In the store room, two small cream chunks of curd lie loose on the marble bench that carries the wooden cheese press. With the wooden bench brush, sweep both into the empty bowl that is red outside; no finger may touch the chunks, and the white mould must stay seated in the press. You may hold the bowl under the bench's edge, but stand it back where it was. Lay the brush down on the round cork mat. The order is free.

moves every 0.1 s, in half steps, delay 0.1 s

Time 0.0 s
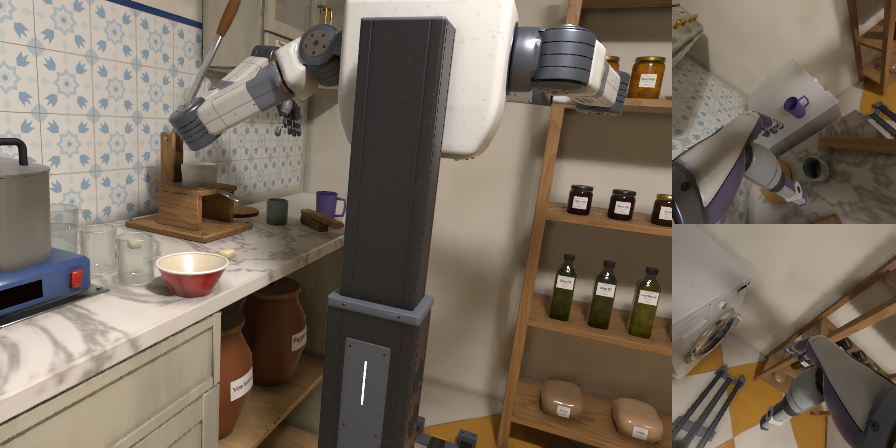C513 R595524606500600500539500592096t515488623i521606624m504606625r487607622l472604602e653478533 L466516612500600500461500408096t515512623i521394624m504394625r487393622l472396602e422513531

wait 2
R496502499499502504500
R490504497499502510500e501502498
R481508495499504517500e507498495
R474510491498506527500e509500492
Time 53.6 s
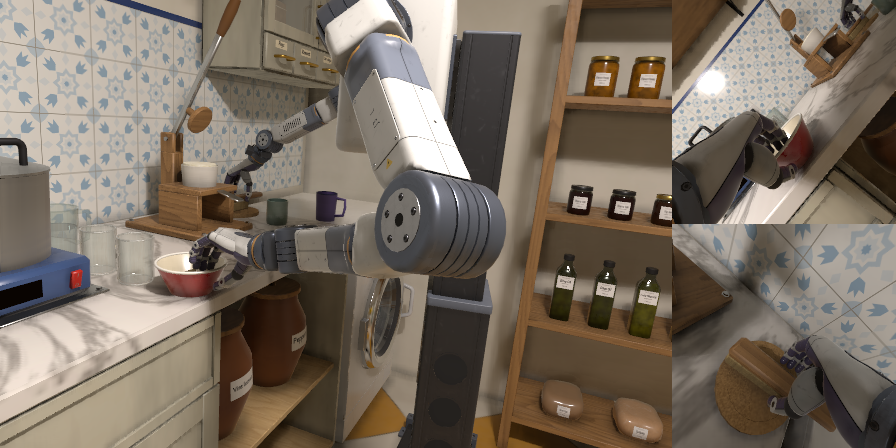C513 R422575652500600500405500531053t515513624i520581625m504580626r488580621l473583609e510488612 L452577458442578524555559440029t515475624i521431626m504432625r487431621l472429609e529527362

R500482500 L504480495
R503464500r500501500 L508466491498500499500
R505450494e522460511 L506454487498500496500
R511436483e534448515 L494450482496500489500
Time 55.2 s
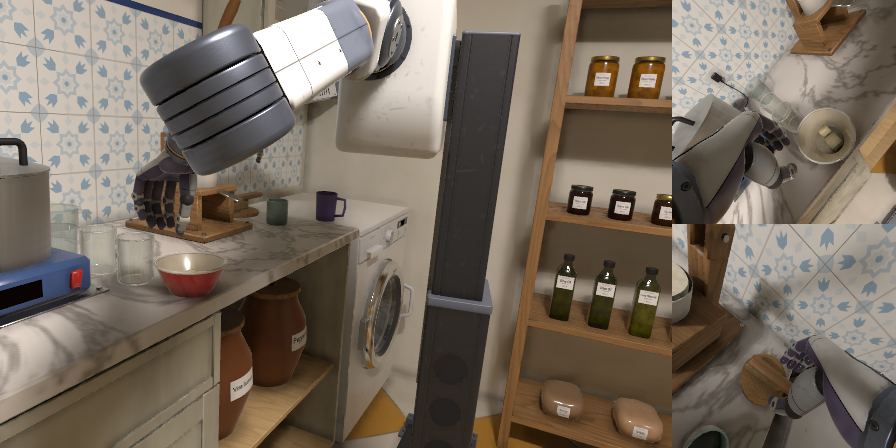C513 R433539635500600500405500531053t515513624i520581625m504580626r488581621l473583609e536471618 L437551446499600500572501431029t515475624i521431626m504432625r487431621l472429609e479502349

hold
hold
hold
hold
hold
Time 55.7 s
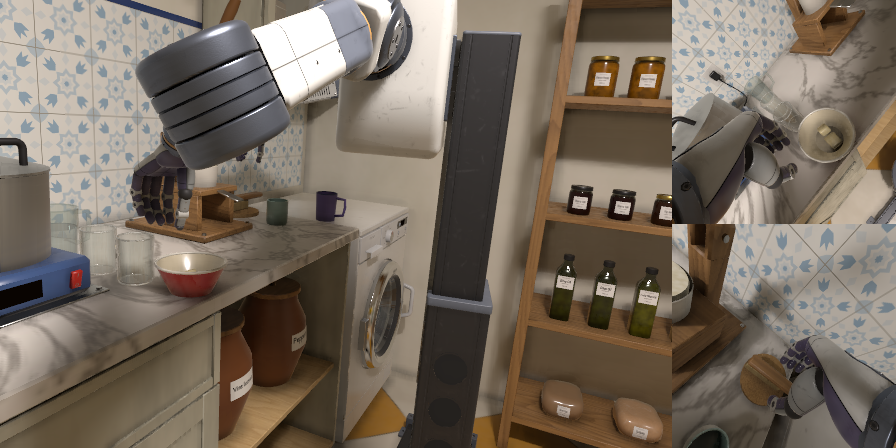C513 R433539635500600500405500531053t515513624i520581625m504580626r488581621l473583609e536471618 L437550446500600500572500431029t515475624i521431626m504432625r487431621l472429609e479501349

hold
hold
hold
hold
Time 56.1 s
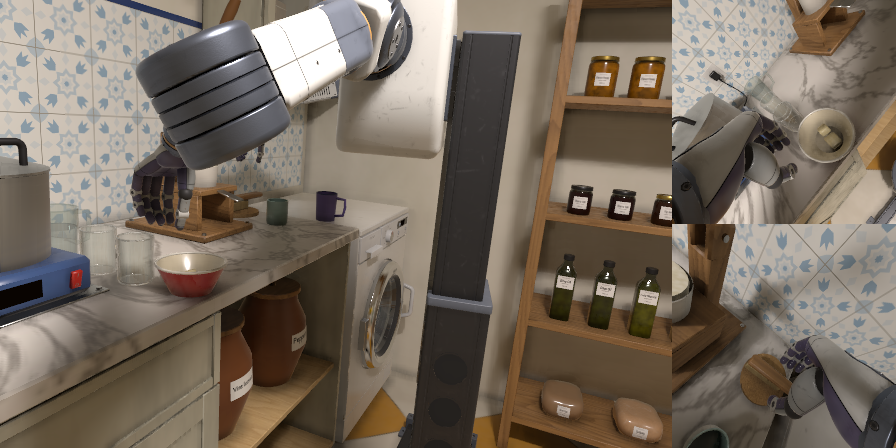C513 R433539635500600500405500531053t515513624i520581625m504580626r488581621l473583609e536471618 L437550446500600500572500431029t515475624i521431626m504432625r487431621l472429609e479501349

hold
hold
hold
hold
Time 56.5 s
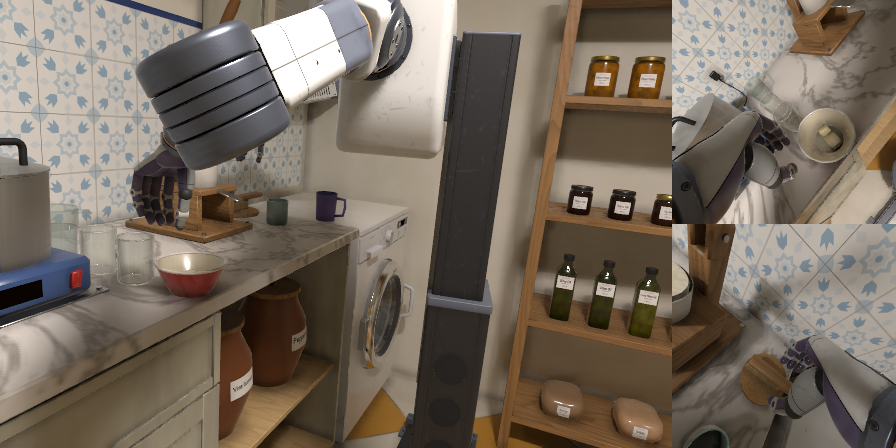C513 R433539635500600500405500531053t515513624i520581625m504580626r488581621l473583609e536471618 L437550446500600500572500431029t515475624i521431626m504432625r487431621l472429609e479501349

done
